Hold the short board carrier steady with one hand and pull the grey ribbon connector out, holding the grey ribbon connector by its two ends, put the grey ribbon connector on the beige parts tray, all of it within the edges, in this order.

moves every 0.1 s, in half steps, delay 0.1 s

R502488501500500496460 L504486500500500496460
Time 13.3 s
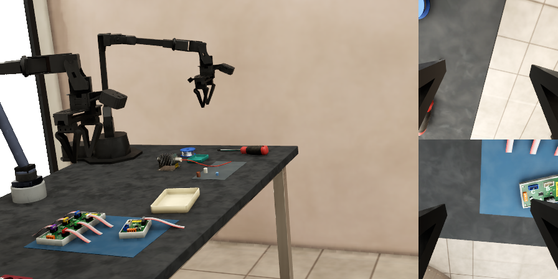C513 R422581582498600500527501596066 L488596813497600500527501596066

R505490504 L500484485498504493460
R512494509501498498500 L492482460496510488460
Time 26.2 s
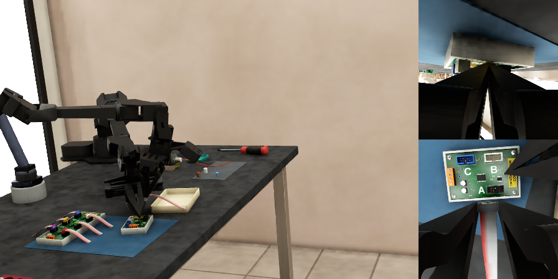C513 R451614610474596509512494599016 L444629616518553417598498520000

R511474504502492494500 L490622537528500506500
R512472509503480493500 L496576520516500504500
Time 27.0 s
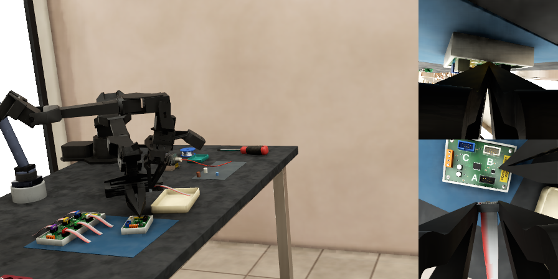C513 R455608614477597505481490598016 L444628617518553417598498521000

R523470546508454486500 L519358566486492497500
R522472547508454486500 L526366581488490497540
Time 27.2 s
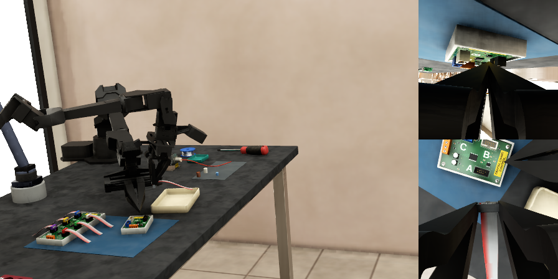C513 R456607617479598505468489594016 L444623621519553417598498522000

R522476549508452486500 L528376593489490496540
R519480550508452486500 L525382600490492494540
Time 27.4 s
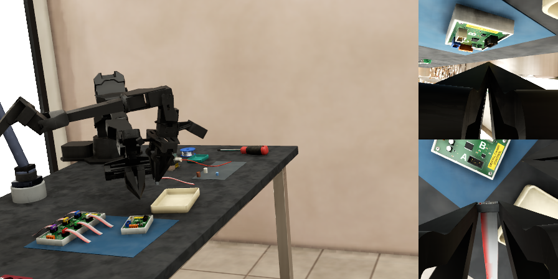C513 R458607621481598504456488589016 L445617628521553418597499524002

R519484550508452484500 L524388604489494496540
R518486552509454482500 L522396608491494496540
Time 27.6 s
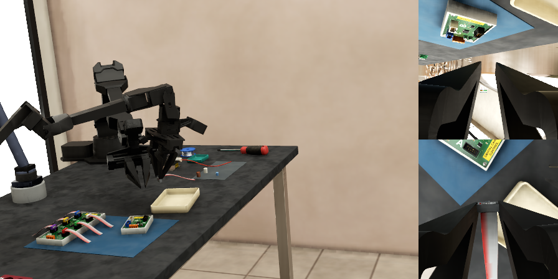C513 R459607624483598503444487582016 L446612636523552418597498526020

R519490550509454482500 L523404610490492498540
R517496550509454482500 L523412610489490500532
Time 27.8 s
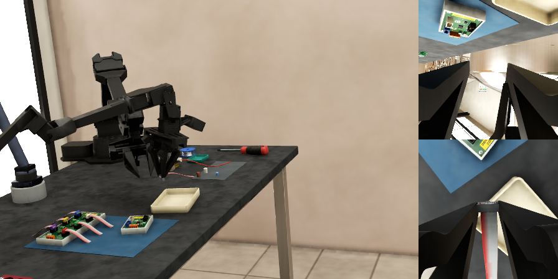C513 R460607628486599503433488574016 L448607645524552418596497526038

R517502545509452482500 L522420599489490500500
R516508543508452484500 L519428583
